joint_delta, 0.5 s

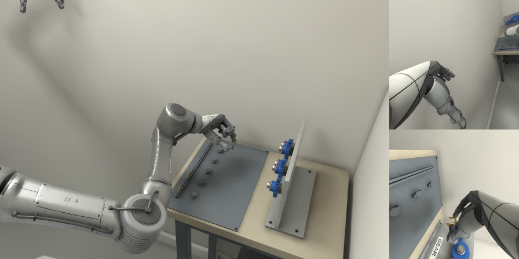R joints 55 37 -57 94 4 -74 9, 803 -200 104, 52 -66 -55, 78 62 0, 10, tips 17 32 123, 19 69 124, 7 48 68, -11 47 60. L joints 34 99 28 127 110 -106 52, 396 405 450, 0 0 -100, -100 0 0, 104, tips 9 10 133, 25 -112 135, 6 -113 135, -11 -113 131. Torso joints 679. Base. Camera 280 -862 758, 40 71 -58, 87 -49 0

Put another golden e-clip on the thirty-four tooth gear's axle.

R513529518471529544471490t501511496i502488495m500500500r500500500 L500500500500500500500500t500500500 B500500500
